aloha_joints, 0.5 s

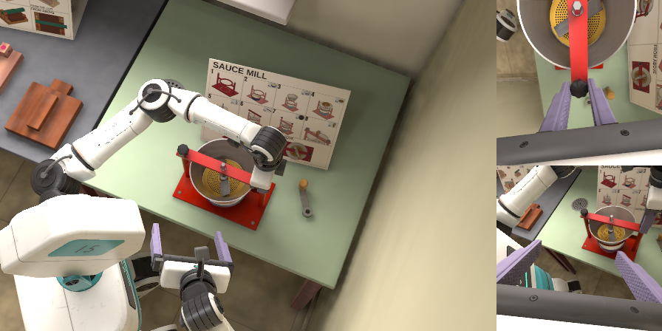R joints 88 22 -25 116 -72 101 41, 306 -5 395, 7 74 -67, 89 -35 -30, 128. L joints 104 20 -84 70 -81 104 -163, 535 114 204, 1 0 -100, 57 82 0, 29. Torso joints 304. Base. Camera 300 -334 1651, 14 33 -94, 95 -32 2
[1.823, 0.355, -1.472, 1.227, -1.411, 1.815, -2.850, 0.23, 1.528, 0.376, -0.435, 2.030, -1.264, 1.757, 0.709, 1.00, 0.304, 0.000, 0.000, 0.000]

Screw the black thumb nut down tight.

[1.832, 0.355, -1.490, 1.219, -1.390, 1.807, -2.307, 0.35, 1.527, 0.376, -0.435, 2.030, -1.264, 1.757, 0.709, 1.00, 0.304, 0.000, 0.000, 0.000]
